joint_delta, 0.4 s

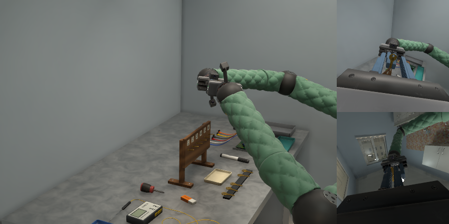R joints 104 16 -85 86 8 54 -87, 661 276 391, -58 82 3, -81 -57 -12, 7. L joints -29 101 57 124 142 -21 -34, 645 294 422, 58 -81 -3, -81 -57 -12, 40. Torso joints 472. Camera -25 1736 803, 50 -82 -30, -85 -52 0

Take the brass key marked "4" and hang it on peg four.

R495546487582492345506497 L516528502486501502524500
